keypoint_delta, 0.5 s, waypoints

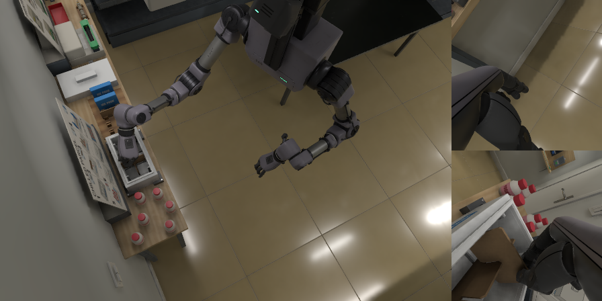R -324 1393 493, -39 87 -29, 49 -7 -87, 0, tips 15 39 124, 21 52 126, 5 53 125, -12 43 55, -28 40 51. L 320 1497 532, 33 94 1, 94 -33 10, 96, tips 15 12 123, 26 -105 124, 5 -106 125, -16 -106 122, -40 -102 103. Base. Camera 2369, 7 93 37, 100 -7 0

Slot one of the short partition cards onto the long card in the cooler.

R501529500t501512496i499492497m500496498r500500500l500500500 L500500500t500500500i500500500m500500500 B500500500
